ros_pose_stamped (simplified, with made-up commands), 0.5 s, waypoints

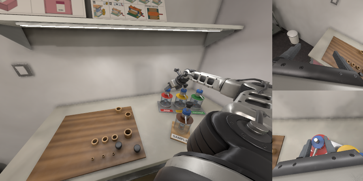R 346 -720 1034, 61 -22 -76, -33 -94 0, 41. L 450 248 1169, 82 -17 -54, -20 -98 1, 110. Base. Head -48 29. Camera 101 -67 1369, 59 -65 -48, -74 -67 0
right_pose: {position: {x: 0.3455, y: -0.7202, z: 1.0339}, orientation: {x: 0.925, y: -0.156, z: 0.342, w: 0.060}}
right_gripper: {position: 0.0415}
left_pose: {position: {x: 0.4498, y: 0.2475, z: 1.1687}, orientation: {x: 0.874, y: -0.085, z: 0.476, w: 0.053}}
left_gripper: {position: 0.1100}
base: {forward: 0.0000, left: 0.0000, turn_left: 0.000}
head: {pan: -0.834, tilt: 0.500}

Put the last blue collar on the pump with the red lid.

right_pose: {position: {x: 0.3455, y: -0.7205, z: 1.0327}, orientation: {x: 0.925, y: -0.157, z: 0.340, w: 0.054}}
right_gripper: {position: 0.0585}
left_pose: {position: {x: 0.4505, y: 0.2474, z: 1.1684}, orientation: {x: 0.875, y: -0.084, z: 0.475, w: 0.051}}
base: {forward: 0.0000, left: -0.0001, turn_left: 0.000}
